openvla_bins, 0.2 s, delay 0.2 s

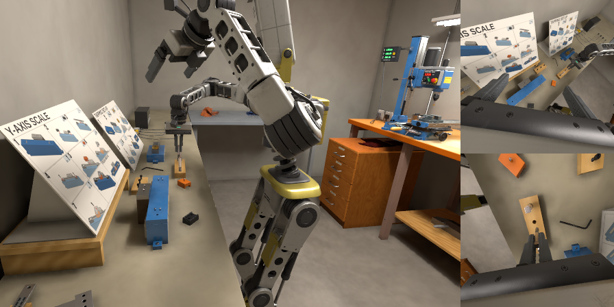R -233 -21 1193, -6 95 31, -98 0 -20, 8. L -149 -198 661, -58 45 68, 63 -29 72, 110. Base. Camera 480, 5 -95 -32

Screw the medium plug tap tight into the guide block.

101 104 157 134 118 157 0 128 128 128 128 128 128 255 128 128 128
